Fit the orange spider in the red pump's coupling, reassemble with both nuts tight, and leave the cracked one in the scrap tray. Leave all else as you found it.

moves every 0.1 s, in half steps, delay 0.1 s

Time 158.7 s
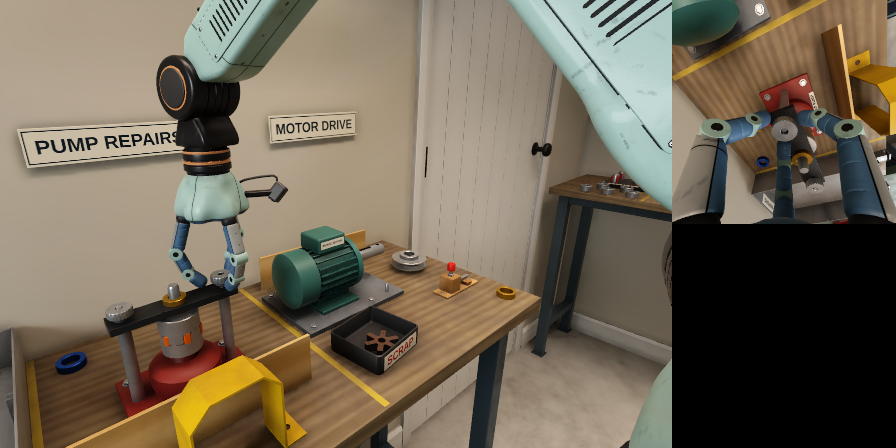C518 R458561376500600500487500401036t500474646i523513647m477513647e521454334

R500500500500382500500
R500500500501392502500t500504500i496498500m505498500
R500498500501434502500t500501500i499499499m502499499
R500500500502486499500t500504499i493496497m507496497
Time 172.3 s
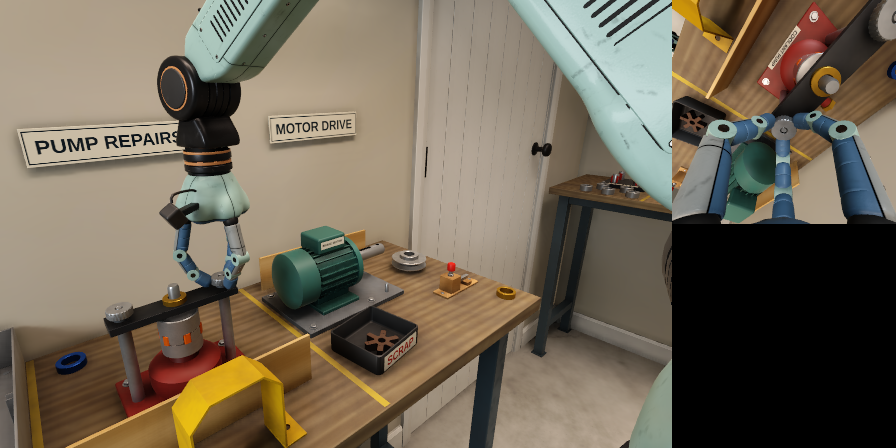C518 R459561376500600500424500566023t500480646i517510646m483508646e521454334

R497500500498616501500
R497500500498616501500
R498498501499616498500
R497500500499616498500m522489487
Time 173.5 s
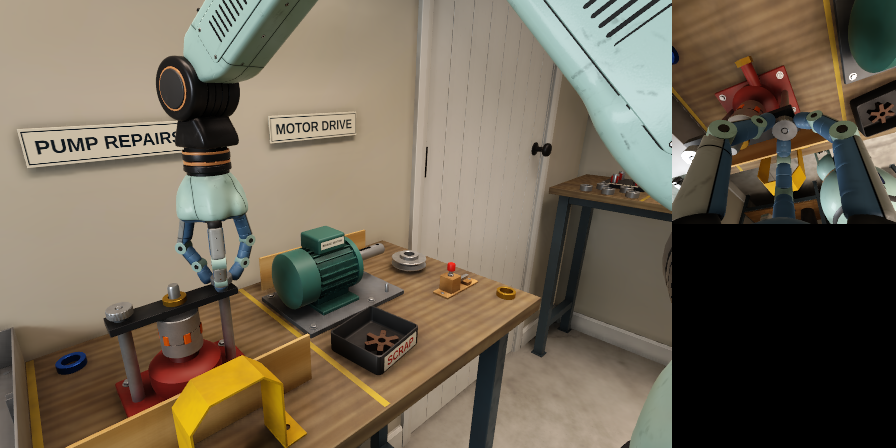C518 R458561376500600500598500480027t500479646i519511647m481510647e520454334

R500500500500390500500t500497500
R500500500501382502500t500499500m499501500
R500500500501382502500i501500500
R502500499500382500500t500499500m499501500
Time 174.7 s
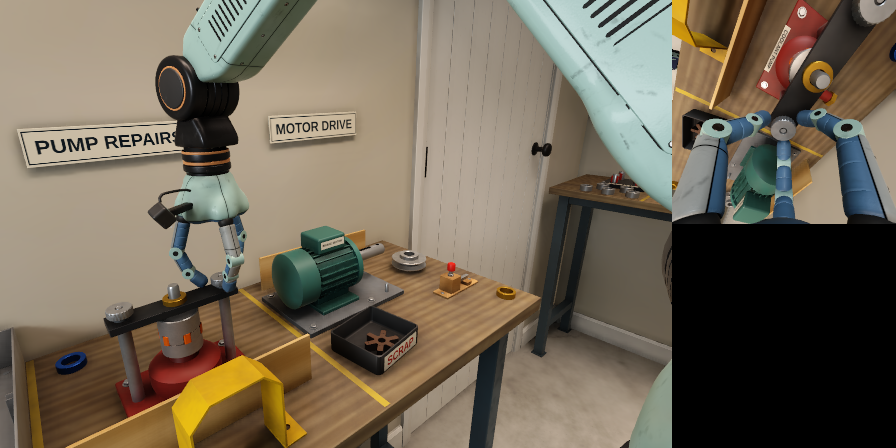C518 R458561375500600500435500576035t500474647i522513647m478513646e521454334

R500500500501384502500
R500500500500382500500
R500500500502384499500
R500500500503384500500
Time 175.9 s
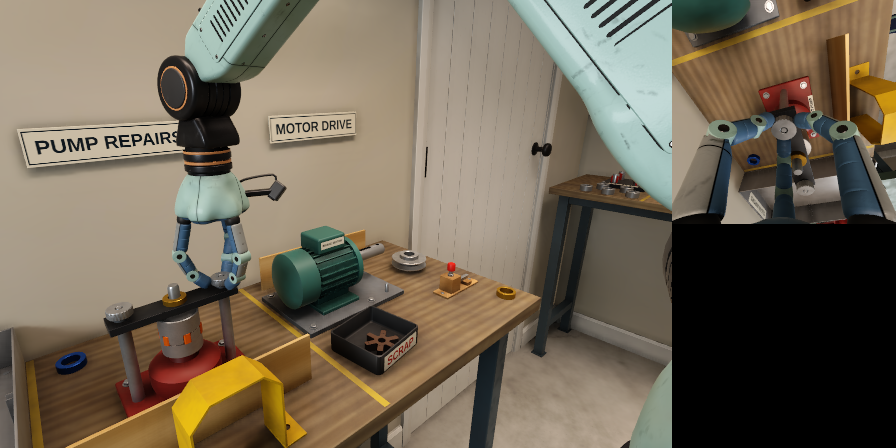C518 R458561376500600500489500401025t500479647i518511646m482510646e521454334

R500498500500508500500m513493493
R500498500500546500500
R500498500500588500500
R500498500500606500500
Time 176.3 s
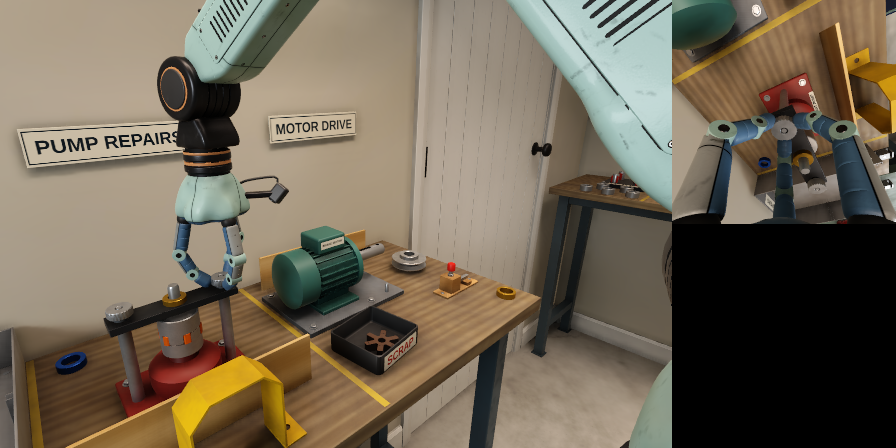C518 R458561376500600500465500406024t500480646i518510646m483510645e521454334

R500498500500608500500t500514494i483490491m514491492
R500498500499610498500t500515493i481489489m516489491
R499498498499610498500t500517491i479488487m518488489
R499498498500610500500
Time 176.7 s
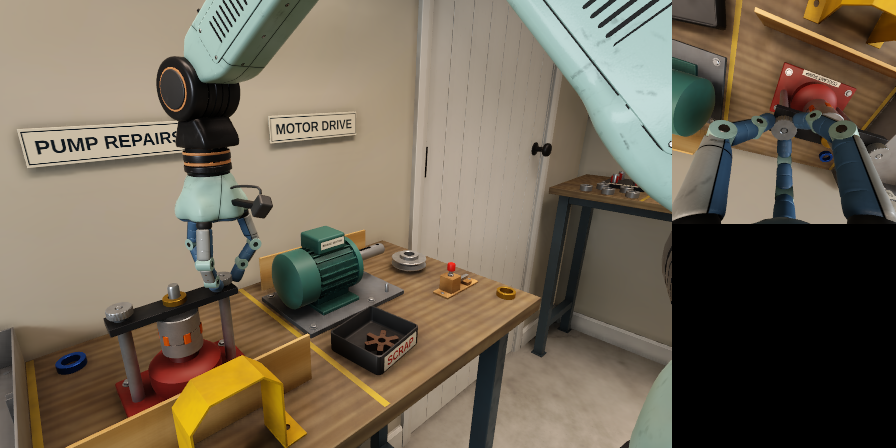C518 R458561376500600500407500462023t500480646i517510646m483510645e521454334

R500498500498608501500
R500498500498608501500i480488488
R500498500500610500500
R499498498500610500500
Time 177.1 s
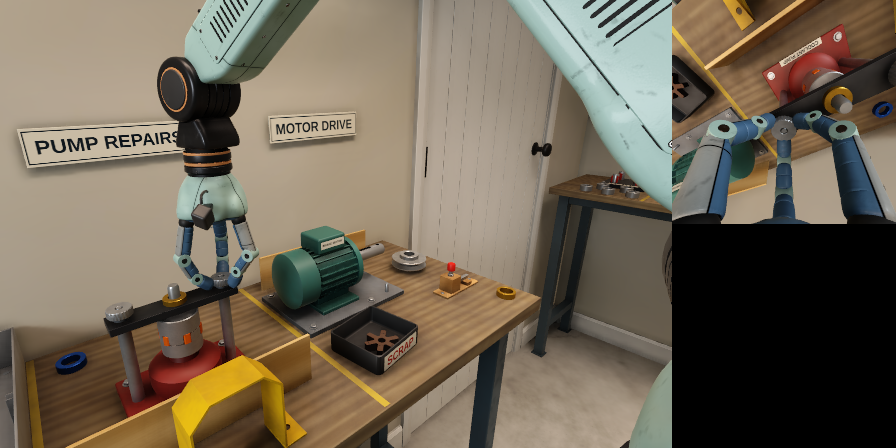C518 R459562376500600500406500533023t500480646i517510646m483510645e521454334

R497498500498610501500
R498498501498608501500
R500498500499604498500
R499498498499586498500
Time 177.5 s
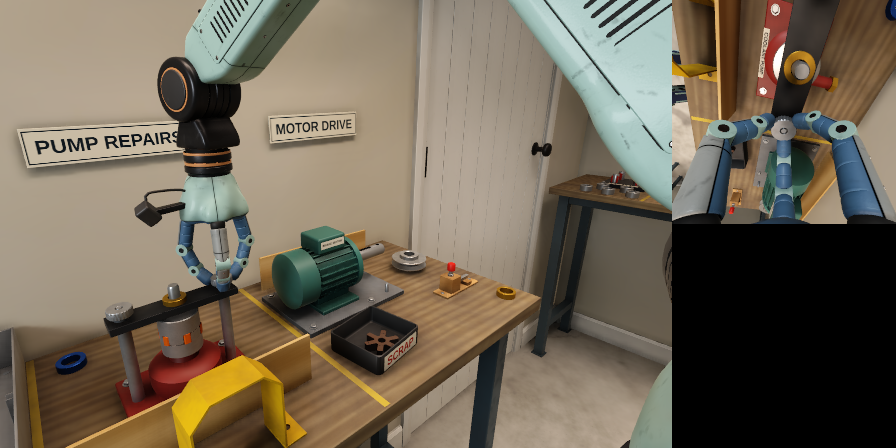C518 R459562376500600500470500595023t500480646i517510646m483510645e521454334

R497498500500566500500
R500498500501554502500
R500498500500552500500
R497498500498552501500t500514493i483490490m515490491
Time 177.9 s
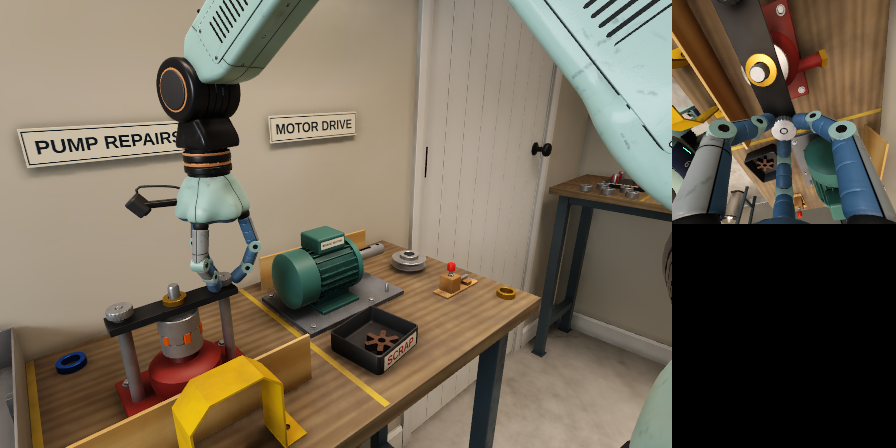C518 R459562376500600500515500599023t500480646i517510646m483510645e521454334

R497498500498552501500t500511495i486492493m511492494
R500498500500552500500t500513494i484490491m514490492
R500498500500554500500t500515493i482489489m516489490
R500498500500554500500t500513494i484491491m514489492
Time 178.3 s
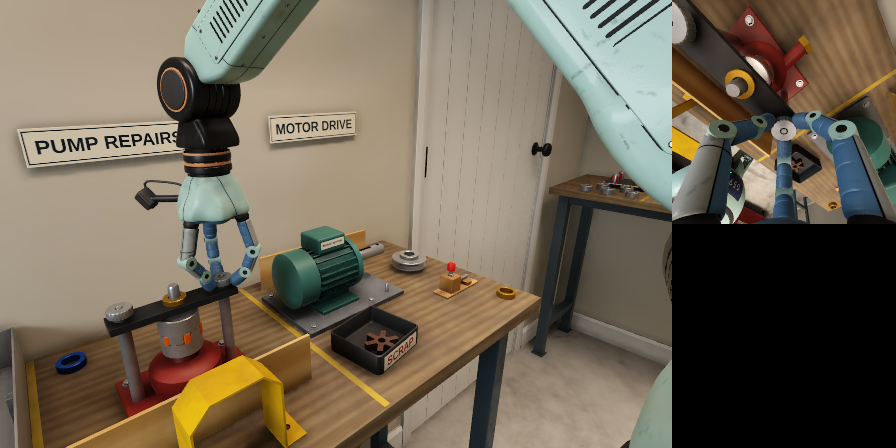C518 R459562376500600500557500582024t500480646i517509646m483511645e520454334

R498498501500550500500t500512495i484492492m512489493
R497498500500536500500t500514493i482492490m513487491
R500498500500524500500t500516492i479491488m516485489
R500500500500500500500t500517492i478491488m516484489
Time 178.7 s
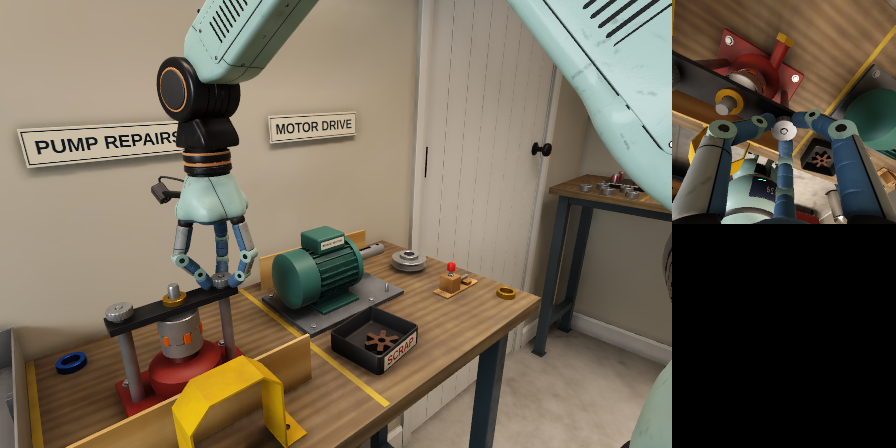C518 R458562376500600500579500562024t500480646i518508646m484512645e520454334

hold
Rm516484489
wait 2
Rt500516492i479491488m516486489
Rt500508497i489496495m507492496
Rt500499500i500500501m500500501
Rt500498500i502501500m498501500
Rt500496500i504502500m496502500
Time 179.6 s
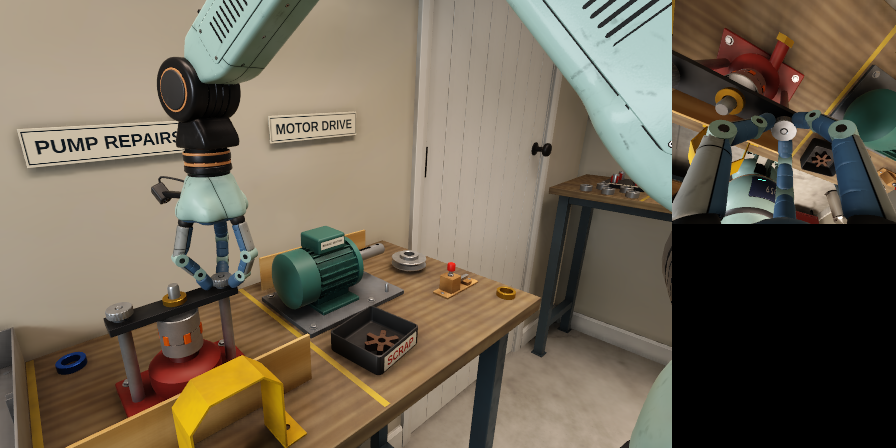C518 R458562376500600500578500562025t500480646i518509646m483512646e521454334

Rt500493500i506504500m494503500
Rt500493500i506505500m493502500
Ri504504500m496501500
Rm498500500
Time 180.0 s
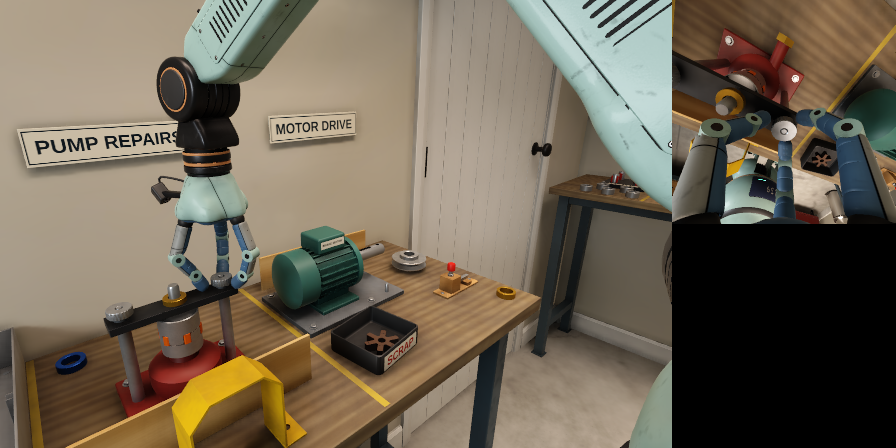C518 R458562376500600500579500562038t500473646i524512646m477515646e521454334

R500488500
R500472500m499500501
R500454500
R500440500t500498500i502501500m497501500
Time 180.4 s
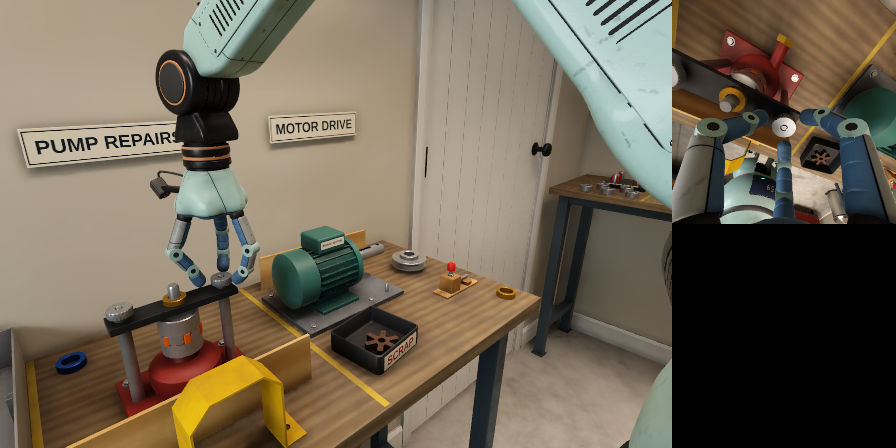C518 R458559376500600500579500562042t500471646i525514646m475515646e521453334

R508428494504500505500t500486500i512507500m488507500
R521420484508500511500t500481500i516509500m484509500
R539422473514500519500i513508500
R552438463519500528500t500493500
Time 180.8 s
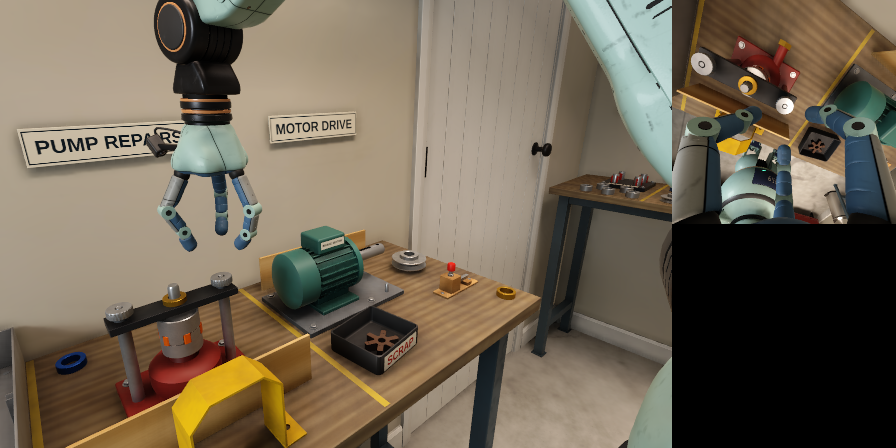C518 R460543374496600503579501562064t500459646i534519646m466520647e530447328

R560448457523500533500
R563454457524500532500
R558460461522500529500
R549466465518500527500
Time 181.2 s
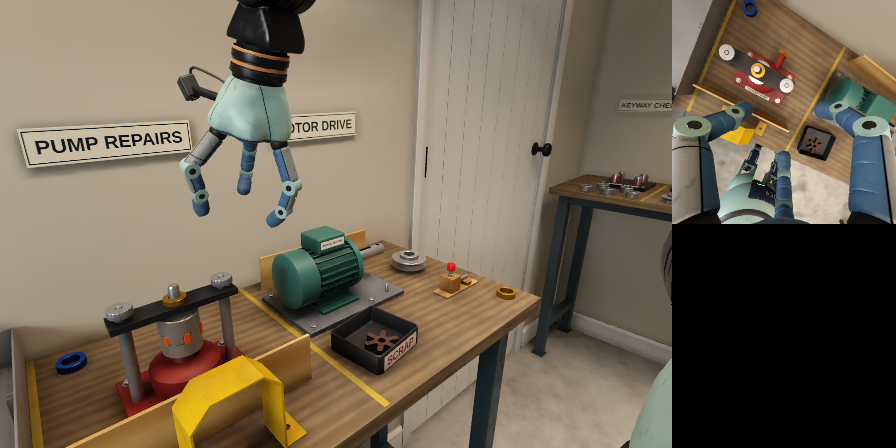C518 R472531366473594520577509563079t500452646i541524646m459524647e556436310

R537472472514500522500
R526482481510500513500
R513492490505500506500
R503498498
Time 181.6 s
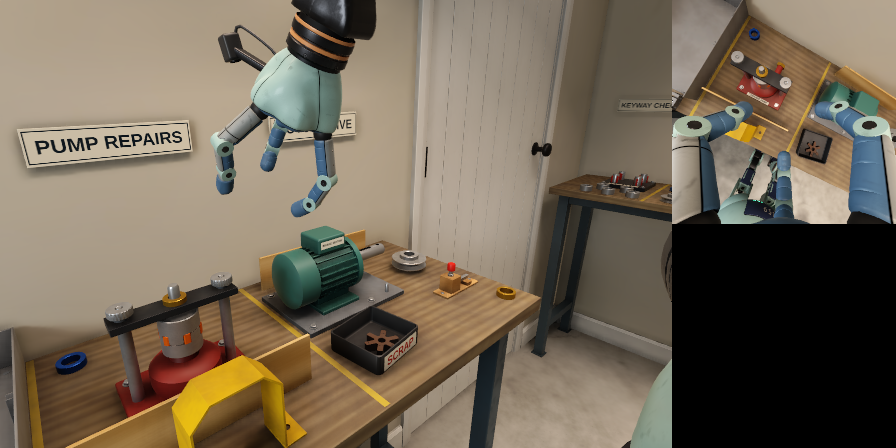C518 R480524360458585530575514565079t500452646i541524646m459524647e574435299

hold
hold
hold
hold
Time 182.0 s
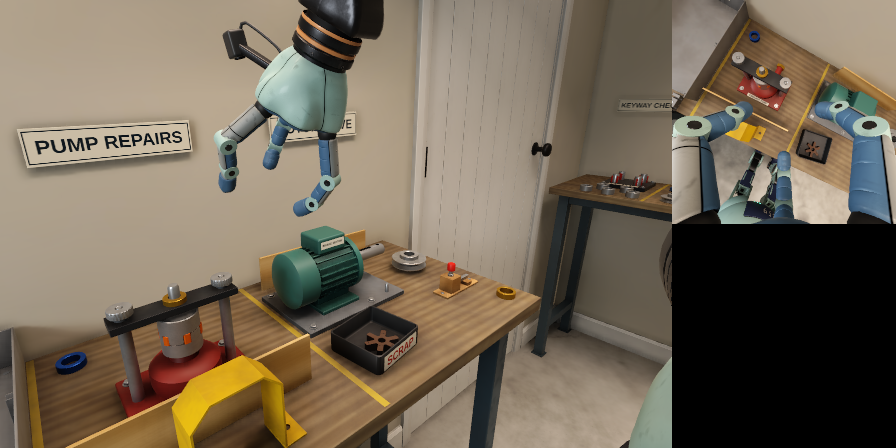C518 R481524359457585531575515565079t500452646i541524646m459524647e575435298

hold
hold
hold
hold
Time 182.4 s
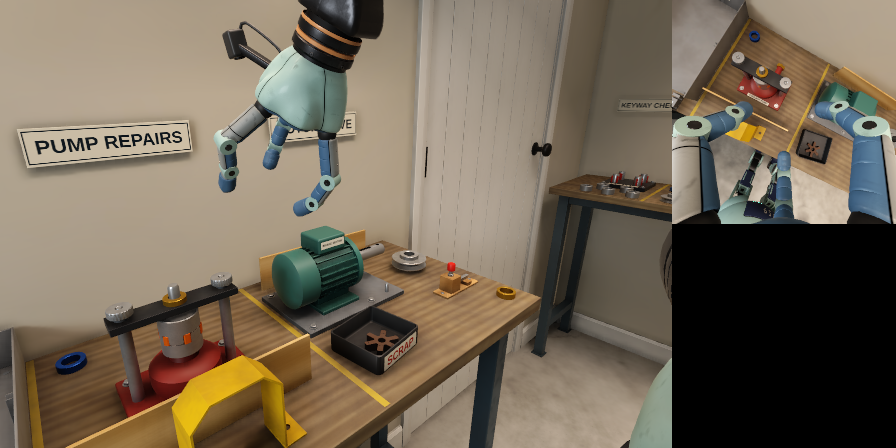C518 R481524359457585531575515565079t500452646i541524646m459524647e575435298

hold
hold
hold
hold
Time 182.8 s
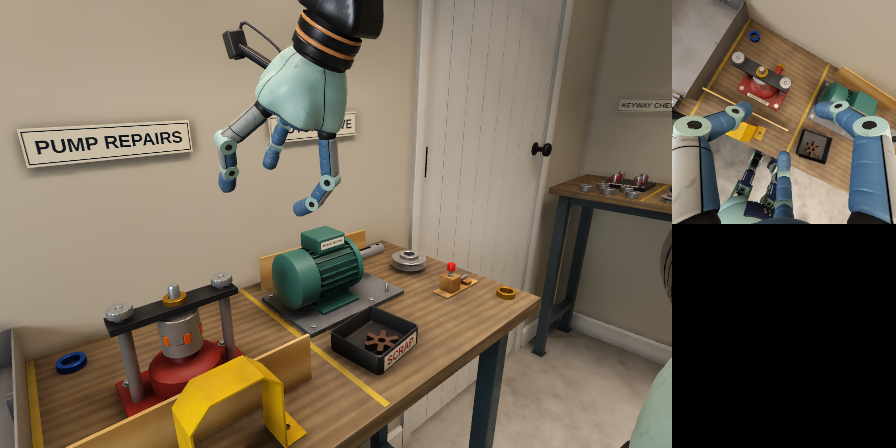C518 R481524359457585531575515565079t500452646i541524646m459524647e575435298

done
